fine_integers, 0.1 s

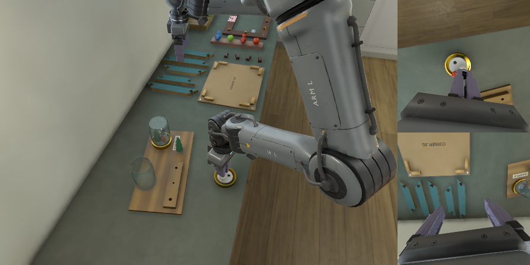R 298 -255 1046, 0 0 -100, 0 100 0, 94. L 107 169 890, 0 1 -100, 47 88 0, 10. Base. Camera 83 683 1657, 12 -65 -75, -99 -14 -4
29754,-25503,104646,1,31416,-4,9400,10742,16948,89018,-7660,-30427,-79,1001,0,0,0

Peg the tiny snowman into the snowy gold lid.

29752,-25509,104616,1,31416,-1,9400,10742,16949,88018,-7659,-30428,-74,35,-6,5,0
